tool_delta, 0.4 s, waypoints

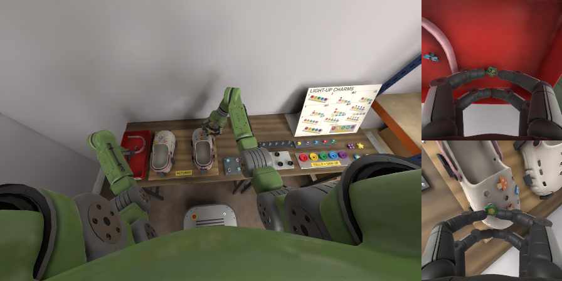R -7 673 446, -42 90 -15, -86 -34 37, 14, tips 18 -14 131, 18 16 131, -18 6 130, -18 -6 130. L -488 758 289, -13 99 -1, 8 0 -100, 18, tips 18 17 131, 18 -18 132, -18 -8 130, -18 8 130. Base. Head -5 60. Camera 773, 0 87 50, 100 0 0

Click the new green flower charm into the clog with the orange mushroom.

R500500500500500500486t500510494i500485492m500488492r500512492 L500509403500500500505t500503500i500498499m500490500r500511501 B500500500 E501500
